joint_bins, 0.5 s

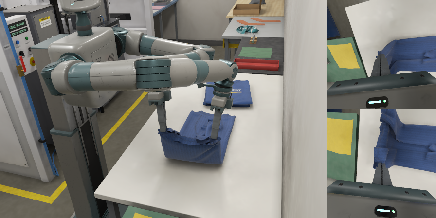R joints 103 16 -112 86 -75 86 -114, 623 -100 1023, -11 -21 -97, 1 98 -21, 2. L joints 79 8 -82 125 -106 94 115, 412 -100 1024, 11 -20 -97, 0 98 -20, 2. Torso joints 771. Base. Camera 795 -1055 1687, -32 81 -49, 94 33 -7

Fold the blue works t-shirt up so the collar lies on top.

136 118 133 119 137 142 129 1 136 138 143 138 143 130 129 0 128 128 128 128
